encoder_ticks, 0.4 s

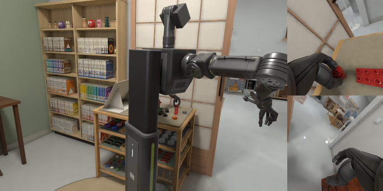R joints 30 97 -59 126 37 -42 70, 404 -400 199, 0 0 -100, 99 -17 0, 41, tips 13 12 105, 20 66 106, 5 66 105, -8 33 55, -18 33 50. L joints 37 41 -36 43 71 -37 -26, 595 449 34, 0 0 -100, -99 10 0, 26, tips 13 -20 104, 20 -58 105, 6 -59 105, -8 -34 52, -17 -33 47. Torso joints 772. Base. Camera -644 -793 578, 55 80 -25, 83 -56 3
2388,3148,1371,3485,2471,1569,2839,41,13,12,105,20,66,106,5,66,105,-8,33,55,-18,33,50,2470,2513,1642,2541,2858,1626,1747,26,13,-20,104,20,-58,105,6,-59,105,-8,-34,52,-17,-33,47,772,0,0,2048

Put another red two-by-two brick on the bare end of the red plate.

2388,3149,1371,3486,2471,1570,2840,42,13,12,105,20,66,106,5,66,105,-8,34,55,-18,33,50,2351,2679,1666,2818,2773,1596,2022,11,15,-41,97,18,-46,101,5,-47,101,-8,-33,48,-17,-33,44,772,0,0,2048
